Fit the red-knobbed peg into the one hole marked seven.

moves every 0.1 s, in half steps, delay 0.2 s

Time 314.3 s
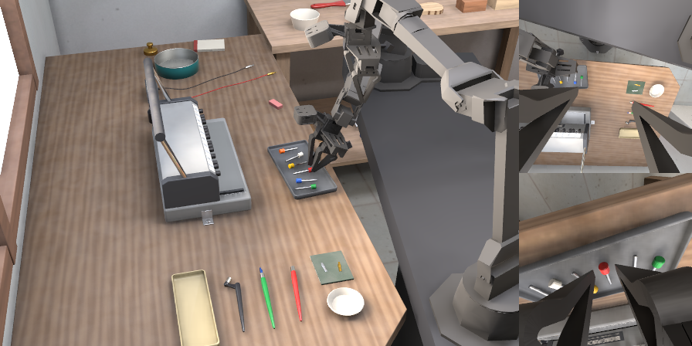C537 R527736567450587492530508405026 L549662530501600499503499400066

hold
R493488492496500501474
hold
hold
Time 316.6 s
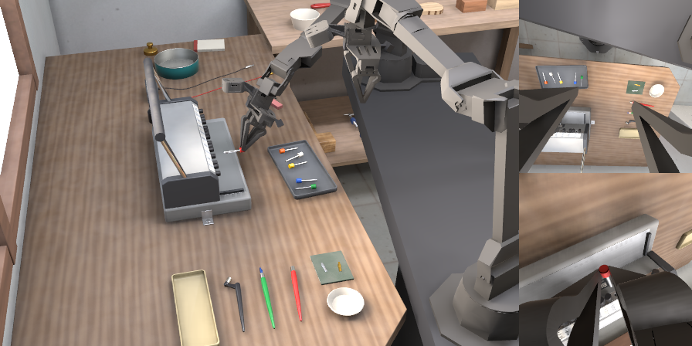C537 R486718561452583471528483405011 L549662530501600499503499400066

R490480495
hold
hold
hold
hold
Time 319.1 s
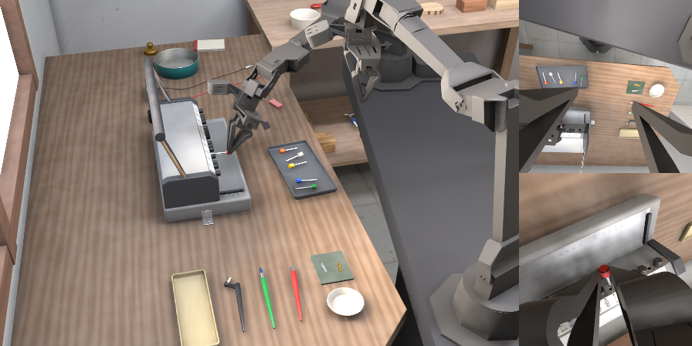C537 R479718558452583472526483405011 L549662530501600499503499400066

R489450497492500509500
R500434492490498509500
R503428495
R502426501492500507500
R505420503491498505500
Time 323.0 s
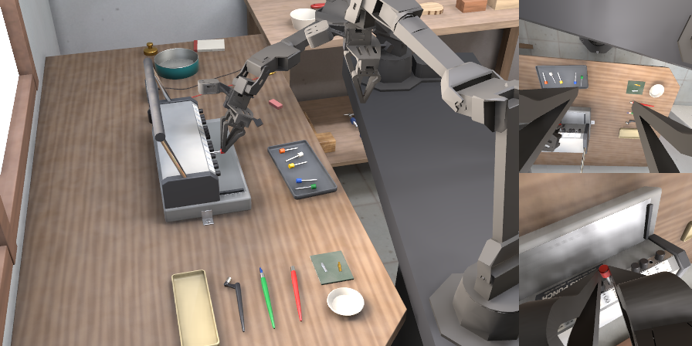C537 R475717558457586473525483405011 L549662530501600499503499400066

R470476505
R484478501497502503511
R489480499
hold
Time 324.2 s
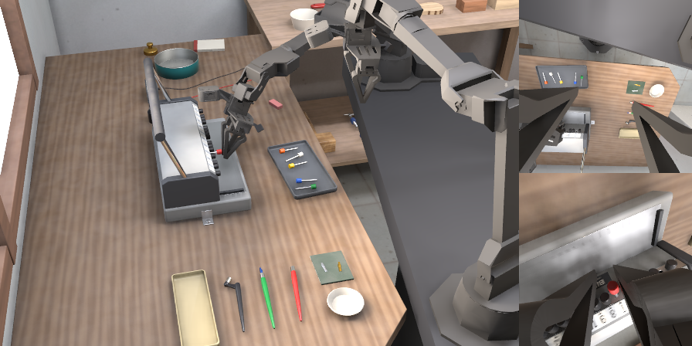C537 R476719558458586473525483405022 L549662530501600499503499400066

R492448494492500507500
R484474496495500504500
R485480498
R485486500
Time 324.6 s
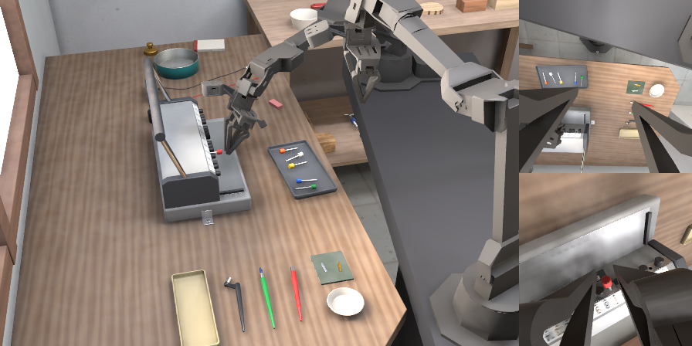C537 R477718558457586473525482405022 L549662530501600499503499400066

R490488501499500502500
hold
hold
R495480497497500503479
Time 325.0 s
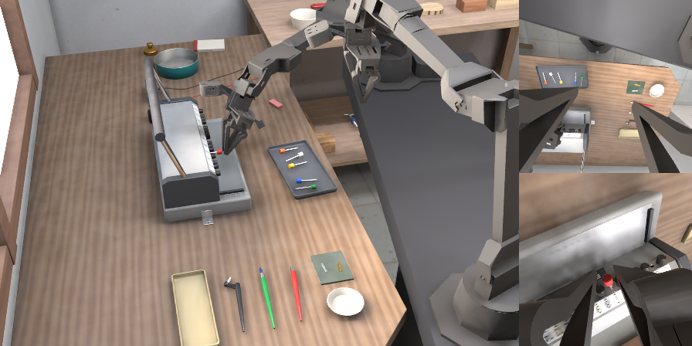C537 R476718558457586473525482405022 L549662530501600499503499400066

hold
hold
hold
hold
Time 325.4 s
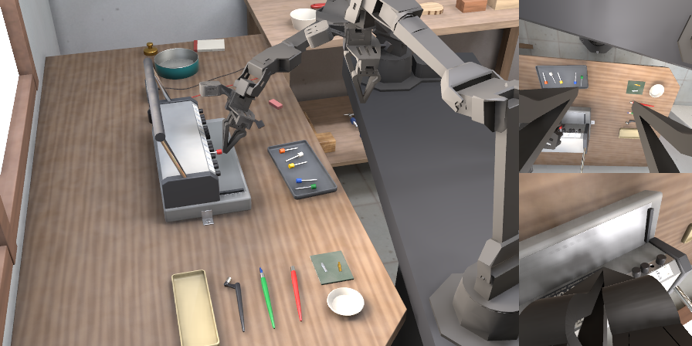C537 R476718558457586473525482405000 L549662530501600499503499400066

R494484500499500502500
R492488502499500504500
R489484503
R480476504
R478474504497502505500
R475472506
R469472507
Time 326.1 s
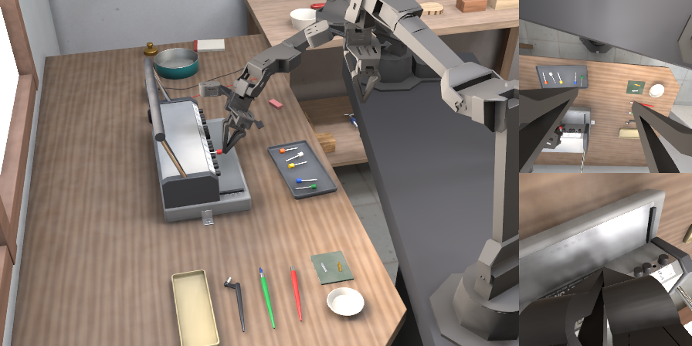C537 R476719559457586473526483405000 L549662530501600499503499400066

R464472506
R459474508495504506500
R455474511
R458472513
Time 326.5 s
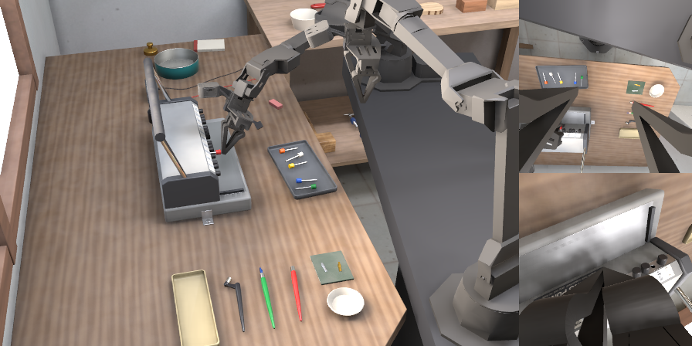C537 R475718558457586473526483405000 L549662530501600499503499400066

R461472516498504507500
R467470516
hold
hold
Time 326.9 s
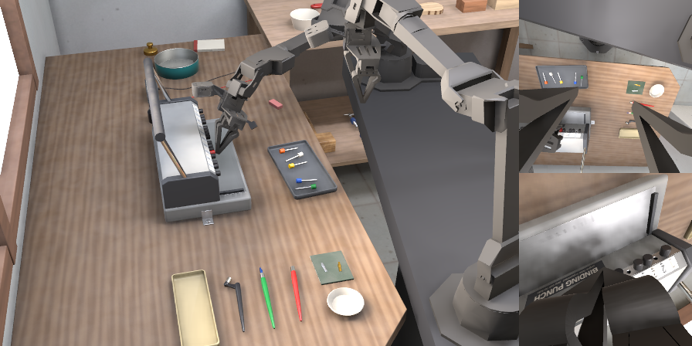C537 R471718558457586473525483405000 L549662530501600499503499400066

R473472514496504507500
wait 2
R502448506494502508510
R529426498492498509531
R558406499490498509500
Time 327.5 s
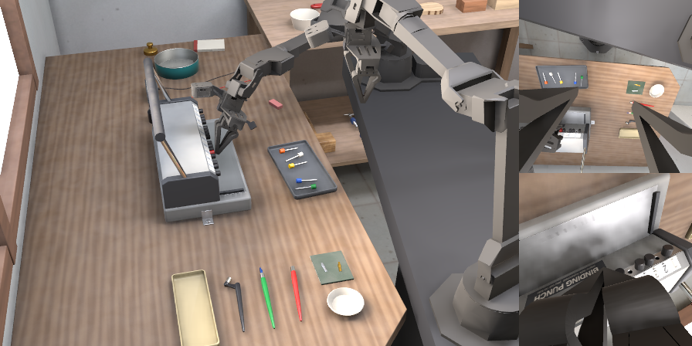C537 R471718558457586473525483405000 L549662530501600499503499400066

R580376495488496510527
R584366500
R577370506490498509509
R559378508
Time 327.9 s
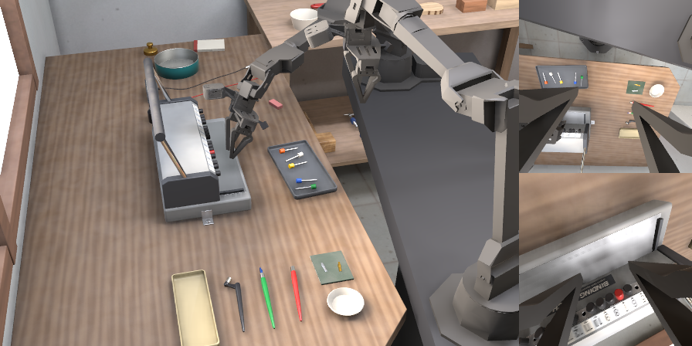C537 R479716559457586473525483405057 L549662530501600499503499400066

R541390504
R523408501
hold
hold
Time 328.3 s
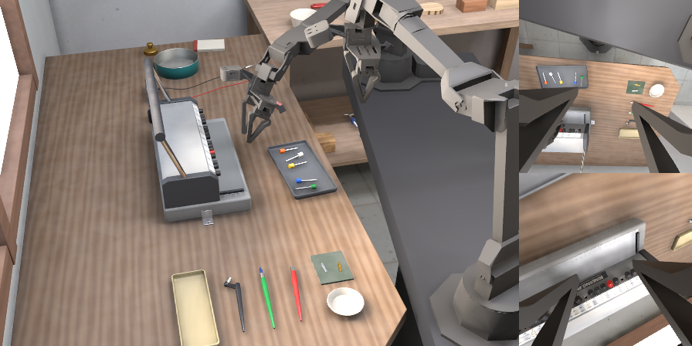C537 R489708561457586473526484405066 L549662530501600499503499400066

hold
R499436496
hold
hold
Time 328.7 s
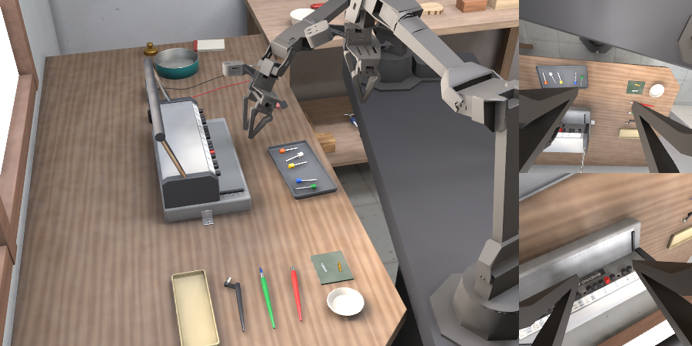C537 R490707562457586473526483405066 L549662530501600499503499400066

hold
hold
hold
hold
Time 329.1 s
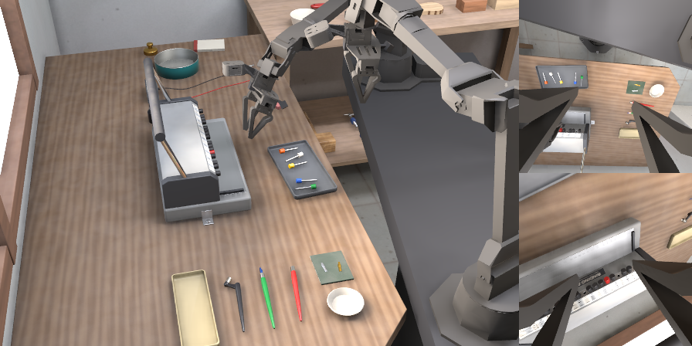C537 R490707562457586473526483405066 L549662530501600499503499400066

hold
hold
hold
hold
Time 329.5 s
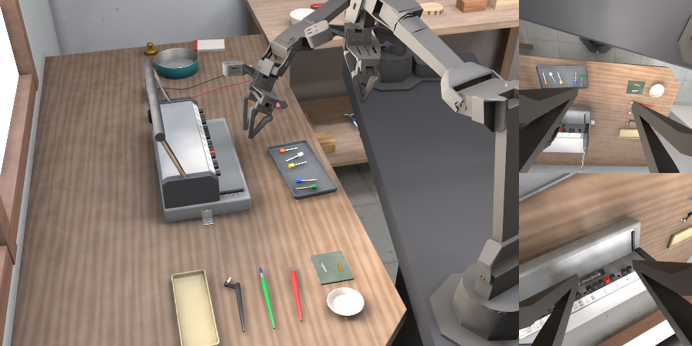C537 R490707562457586473526483405066 L549662530501600499503499400066

done
